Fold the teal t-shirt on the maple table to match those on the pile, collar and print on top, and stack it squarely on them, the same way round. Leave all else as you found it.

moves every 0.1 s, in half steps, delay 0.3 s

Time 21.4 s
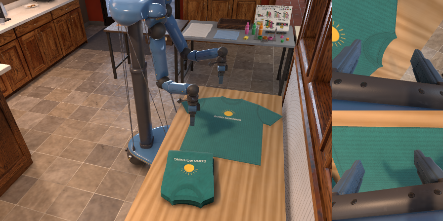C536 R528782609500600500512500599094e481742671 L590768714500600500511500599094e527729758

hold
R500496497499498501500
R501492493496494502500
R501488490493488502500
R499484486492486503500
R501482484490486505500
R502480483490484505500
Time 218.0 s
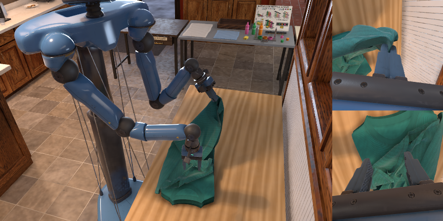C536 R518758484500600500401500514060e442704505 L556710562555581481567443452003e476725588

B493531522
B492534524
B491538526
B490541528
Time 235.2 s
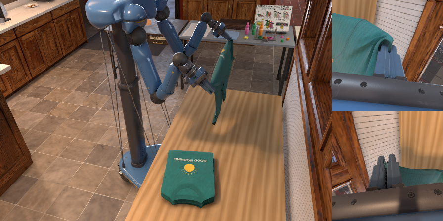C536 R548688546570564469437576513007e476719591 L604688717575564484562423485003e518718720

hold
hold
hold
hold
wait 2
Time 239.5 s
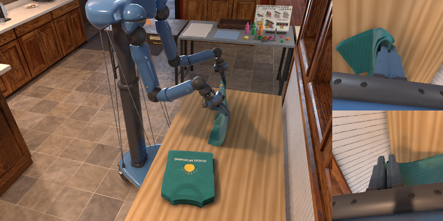C536 R573729547566569472433572518007e472722600 L601772719529596495591471470003e506723717

R529528489503500497500 L529528489499502504500
R526526489501500496500 L526526489499500504500
R524526489 L525522490500500503500
R522522491501500499500 L522520493500500503500
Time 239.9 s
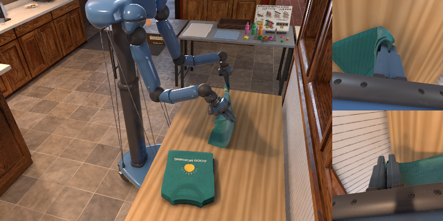C536 R580737544568568473434573519007e475721598 L608780717524597494592475470003e515720717

R521518492 L520520493500500503500
R517518494500500497500 L517518494500500503500
R514516494 L515512495500500503500
R507508495501500499500 L508506497
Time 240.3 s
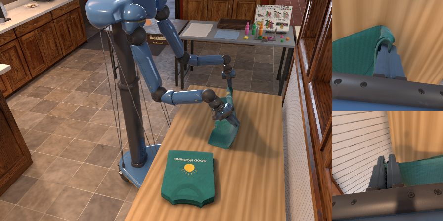C536 R586742542569568473435574519007e478720596 L613785715522597493593477470003e522717716

R501500499
hold
hold
hold
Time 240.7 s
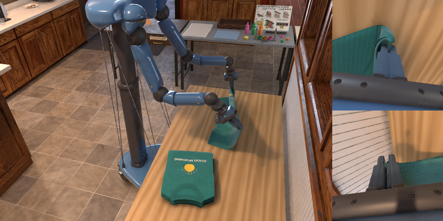C536 R589745541570567474436574519007e479719596 L616788713520598493593479470003e525715716

hold
hold
hold
hold
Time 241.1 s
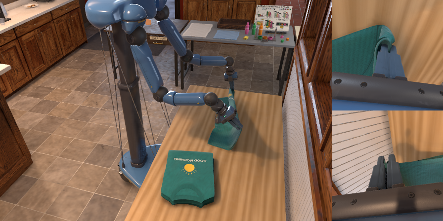C536 R588745541570567474436574519007e479719596 L616788713520598493593479470003e525715716

hold
hold
hold
hold
hold
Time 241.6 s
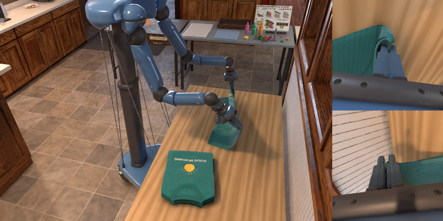C536 R589745541570567474436574519007e479719596 L616788713520598493593479470003e525715716

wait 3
Re503510497 Le500512500
R500496500e504518498 Le500520500
Re506520497 L499498501e500524500
Re506522497 Le497526500
Re506526497 Le497530500
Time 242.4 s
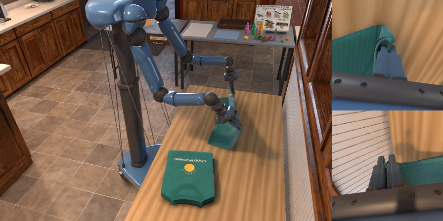C536 R588745541570567474436574519007e480721596 L616788713520598493593479470003e525717716

R499498499e507528495 Le500530500
Re508530494 Le500534500
Re510532493 Le501538501
Re511534494 Le503538500
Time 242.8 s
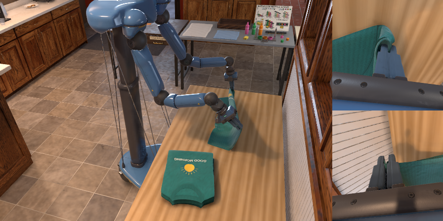C536 R589745541570567474436574519007e481727595 L616787713520598493593479470003e524724716

Re512534492 Le503538500
Re512534492 Le504538501
Re512532492 Le506536500
Re514530491 Le506536500
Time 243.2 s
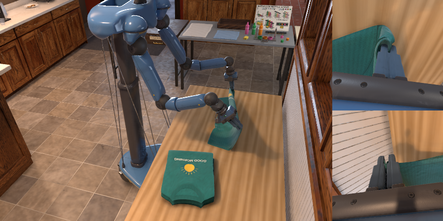C536 R589745541570567474436574519007e483734594 L616787713520598493593479470003e524732716

Re514532491 Le507536501
Re514532491 Le508536500
Re517530491 Le508536500
Re517530491 Le510534501
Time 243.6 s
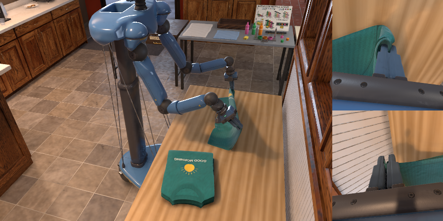C536 R588745541570567474436574519007e486742592 L616787713521598493593478470003e525741716

Re517530491 Le511534500
Re518528489 Le513534501
R500500500e518528489 Le513532501
Re515524489 Le513528501
